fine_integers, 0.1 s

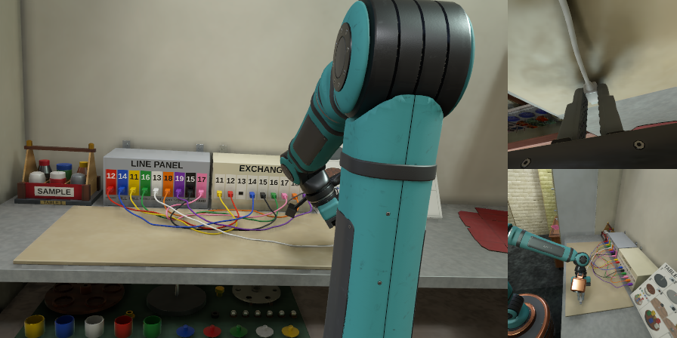R 522 -234 33, -16 -55 -82, 96 -28 0, 14. Camera -344 260 381, 94 -27 -19, -26 -96 6
52238,-23387,3253,21535,16189,-6747,1384

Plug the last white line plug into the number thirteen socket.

54214,-21929,5571,20022,17653,-6276,0
